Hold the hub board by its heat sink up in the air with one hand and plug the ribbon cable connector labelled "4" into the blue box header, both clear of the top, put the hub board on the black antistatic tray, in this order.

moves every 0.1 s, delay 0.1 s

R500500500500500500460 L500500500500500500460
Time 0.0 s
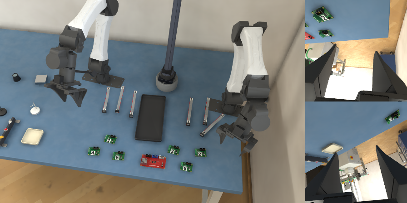C551 R415730427487581443584479451075 L565732380459579454579505439075

R504502497500497500460 L497503507502501498460
R510504493499492500468 L492507517506502495469
R517506488498486501500 L485512530510503491500
R523508484498481501500 L479516541513504488500
R526509482498479501500 L477517547515504486500
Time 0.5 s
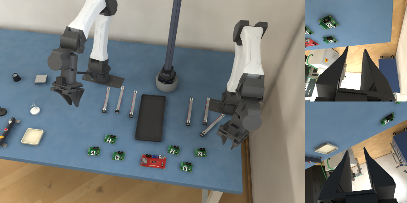C551 R418730424492580441589479460030 L561734386464584461577504437031

R527508481497478501500 L477517548515504485500
R528507481496478501500 L478516547514505484500
R527507481496478501500 L478516547514505484500
R527507481496478501500 L480515543514505485500
R528508482497478501500 L483512537512504487500
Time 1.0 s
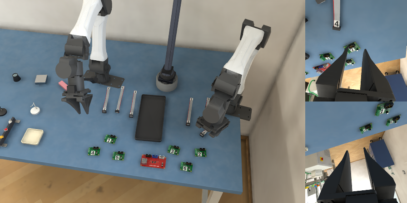C551 R429732416510577437597480490030 L551741405481596481574501432031

R528507481497477501500 L487507527508503490500
R528505480496477501500 L490503518505502494500
R527503478495478502500 L493501510503502496500
R527501477494478502500 L494500506
R527501478495478501500 L496500503501501498500
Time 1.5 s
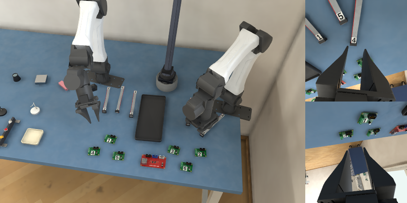C551 R440736409528575440596482522030 L546744415492599492571500430031

R527502480495478501500
R528504480495477501500
R529505481496477501500
R528505480496477501500
R528505480496478501500
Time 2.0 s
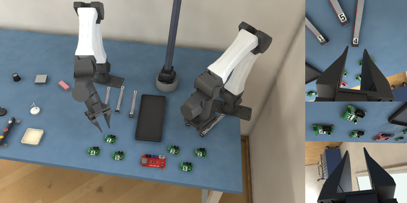C551 R450738403543573447586485549030 L546745416493600493570500429031

R528505481496478501500
R528506482497478501500
R527506483497478500500
R527506483497478500500
R527506484497477501500
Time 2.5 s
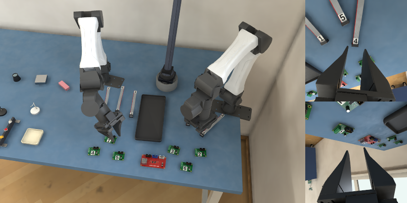C551 R461740395556572459566490574030 L546745416493600493570500429031

R528507484497477501500
R528507484497477501500
R528508484497478500500
R527508485497478500500
R526507486498479500500
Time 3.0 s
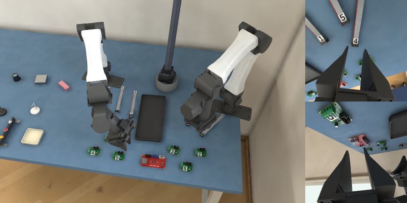C551 R473743387566571477536496593030 L546745416493600493570500429031

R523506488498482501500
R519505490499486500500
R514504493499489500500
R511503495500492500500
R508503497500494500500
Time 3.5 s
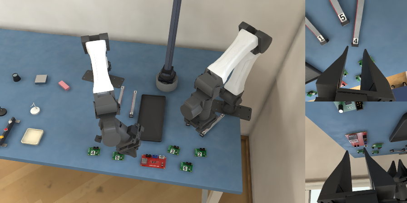C551 R480745383569572490515500599030 L546745416493600493570500429031

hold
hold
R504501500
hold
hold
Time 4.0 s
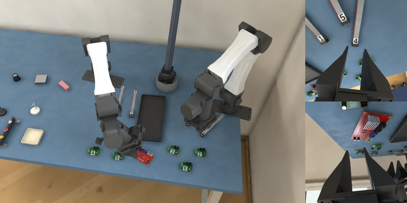C551 R481745382568572492512500599030 L546745416493600493570500429031

R501503502501502499500 L498503498498497502500
R497506505501507498500 L496510497496495506500
R493509510502513498500 L495518496494493509500
R490508516502518497500 L495524496494493509500
R488504515501521497500 L495523495496494507500
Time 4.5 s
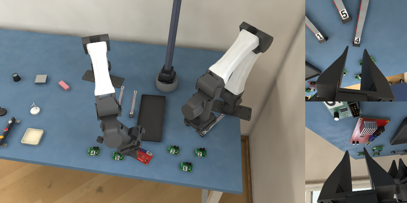C551 R480748384569572487521497598030 L544748415487598488574502432031

R487503514501522497500 L495520495
R490506512501520497500 L497514496
R494511511501517498500 L498511498
R497514508501512499500 L499508500
R500514504501507499500 L500506501
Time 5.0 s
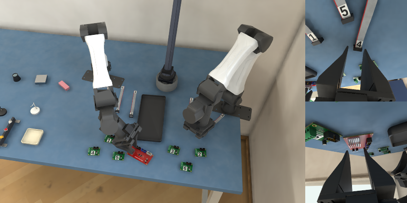C551 R477752389566569471545494589030 L543754413482597484576503435031

R503510501 L500505501
R504507499500501500500
R503508499
R502509501 L501503502
hold
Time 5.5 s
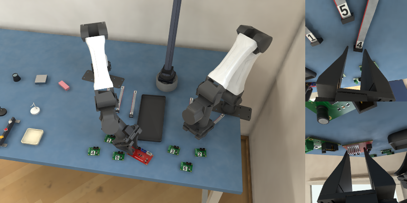C551 R477755390565569468550493586030 L542755412482597484576503435031

hold
R501507501
hold
hold
R499505500501502501500 L502503502501500499500
R496505499502503501500 L504503503502500499500
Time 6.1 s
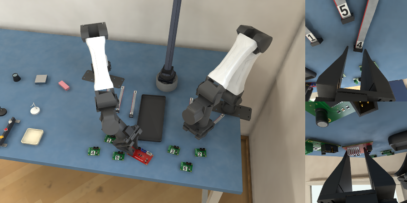C551 R477755390565569468550492586030 L542755412482597484576503435031

R494505499502504501500 L505502503
L505502503502501499500
R496505499502503501500 L504502503502501499500
hold
hold
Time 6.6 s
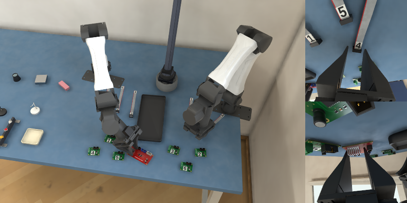C551 R477755389565569467553491585030 L543755412483597485576503435031

hold
R495504499502503500500
hold
R494504499502504500500
hold
hold
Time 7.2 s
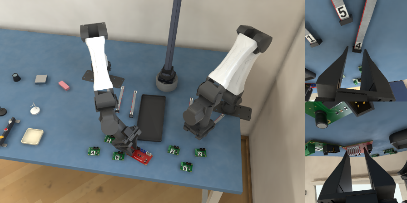C551 R476755389564569466554490584030 L543755412483597485576503435031

hold
R498502500501501500489 L501501501501500500469
R499501499500500500500 L500500500500500500500
R500501499
R499501499500500500497 L500500500
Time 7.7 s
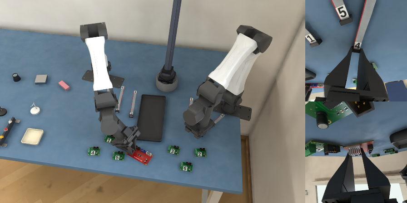C551 R476755389564569466555490583019 L543755412483597485576503435016

hold
R500501499500500500496
R500501499500500500509
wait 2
R500495499 L499495499
R500488499 L499488499499500501500
R499475501 L498476498
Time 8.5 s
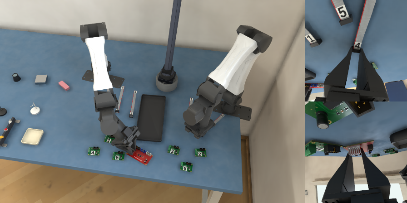C551 R476755389564569466555490583020 L543755412483597485576503435016

R499462506498500499500 L496464498499500501500
R498452518496499497500 L490453499501499502500
R497448532494497494500 L482448503503498502500
R496453547493496492500 L468452508506496504500
R493463557495495491500 L455461513509495504500
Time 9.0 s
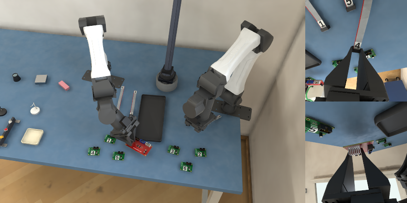C551 R475743395566567466554490584020 L540741413482597486576505435016

R492470561496495492500 L447469515512493504500
R493472561496495492500 L443473516513493504500
R495474554496496493500 L443473516513493505500
R496478544497497494500 L443474517513493505500
R497485531498498495500 L443474517513493505500
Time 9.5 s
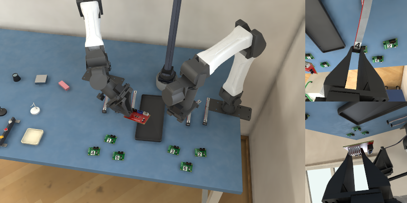C551 R473729416575557465547491588020 L522728417477597497581517443016

R498491522 L443475516512493505500
R499494515500499498500 L442474516512493504500
R499496511500499498500 L444475515512493504500
L451478514511494504500
R500499505500499499500 L462483512509495503500
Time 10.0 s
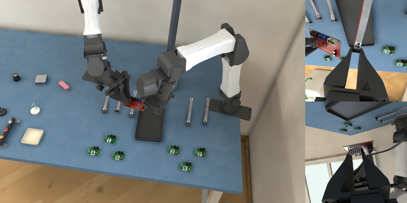C551 R472723426578552465545492589020 L495717424468594512584534458016

L473488509507497501500
L481492507505498501500
L487495505504498500500
L492497504503499500500
L494498503
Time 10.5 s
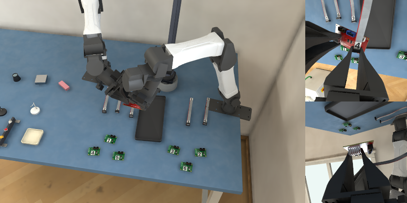C551 R472723427578552466545491589020 L483711427464592518585540465016

hold
hold
hold
L501506501502502502500
L504513499504503504500
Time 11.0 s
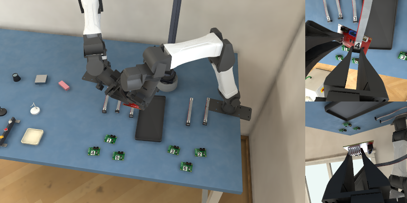C551 R472723427578552466545491589020 L482711427464591519585540466016

L506522499505504508500
L507525498505503511500
L505525499505501514500
L502524501506500516500
L500525503507500516500
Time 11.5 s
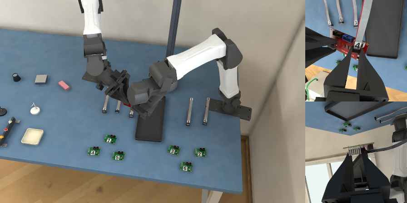C551 R472723427578552466545491589020 L484721427453584527577554466016

L497525504508501516500
L495523505508501516500
L494521507508500515500
L492518508507500513500
L491516509507500512500
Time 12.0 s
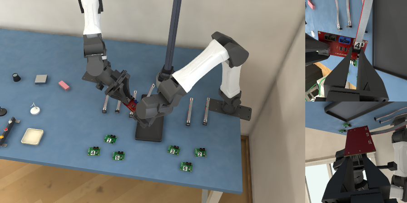C551 R472723427578552466545491589020 L481731429435567536562574473016

L491512507506500511500
L492510506505501509500
L492508503504501507500
R502496499497499498490 L494505501503500505500
R503495498 L500498498501500504500
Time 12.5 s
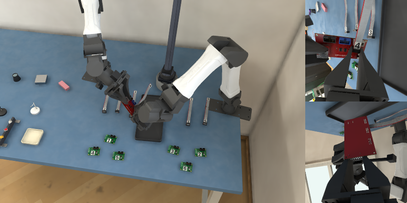C551 R471724428577554466546490588020 L478734431427555541550584478016

L507491495
L512483496
L515475499500499501500
L509473505
L501477509
